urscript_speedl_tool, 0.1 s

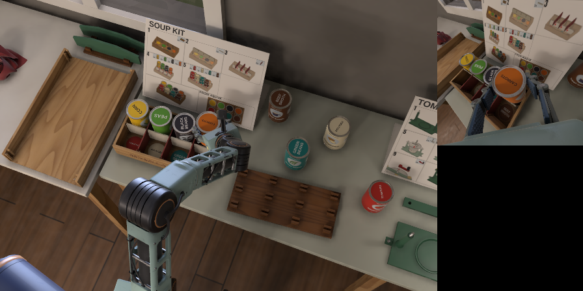R -107 1398 671, -31 69 65, 90 0 43, 73. Camera 1575, -5 92 40, 100 6 0

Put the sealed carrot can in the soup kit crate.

speedl(in_tool([0.007, -0.007, 0.036, 0.00, 0.00, 0.00]), a=5)
rq_move(137)
